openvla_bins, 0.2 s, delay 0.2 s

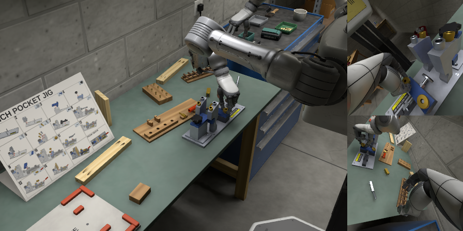R 317 -378 1785, 1 81 59, -93 22 -29, 51, tips 13 17 134, 25 85 136, 7 85 135, -11 44 71. L 220 -26 1532, 1 80 60, -54 -50 68, 9, tips 16 -33 134, 16 -68 135, 7 -49 67, -11 -46 60. Base. Camera 1806, 0 -81 -59

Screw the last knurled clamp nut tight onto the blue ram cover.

128 128 128 128 128 128 126 128 128 128 128 128 128 128 128 128 128 128 128 128 128 128 128 187 172 0 128 127 128 128 128 128 128 128 128 128 128 128 128 128 128
